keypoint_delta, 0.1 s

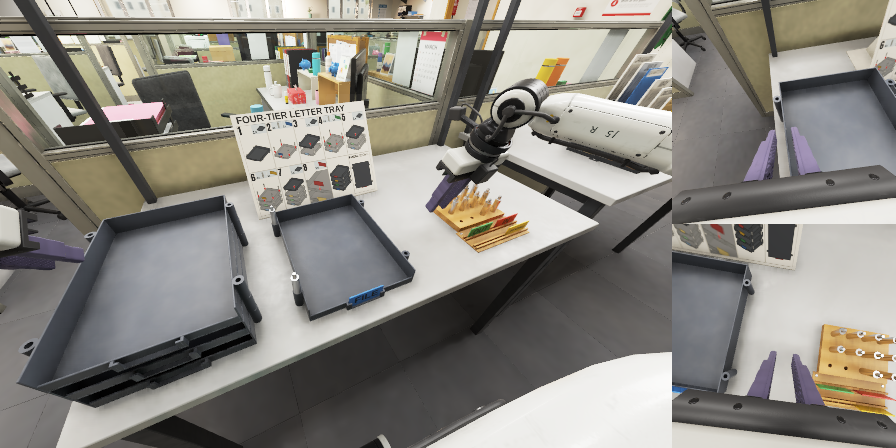R 255 342 469, -13 95 27, 91 1 41, 28. L -452 289 246, -22 81 54, 92 0 39, 28. Base. Head -21 41. Camera 457, 0 66 75, 100 0 0

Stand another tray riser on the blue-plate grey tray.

R544502542502501502502499501 L500500500 B500500500 E499500
